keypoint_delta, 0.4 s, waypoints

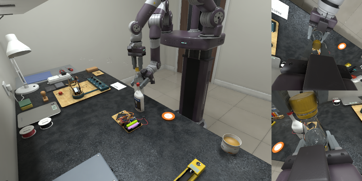R -22 420 850, -61 33 -72, -76 0 65, 63. L -10 306 865, 0 100 -1, 84 0 -54, 30. Camera 1286, -3 47 88, 100 7 0

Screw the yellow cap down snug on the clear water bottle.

R499499501491500509515500485 L500500500523499484481500515
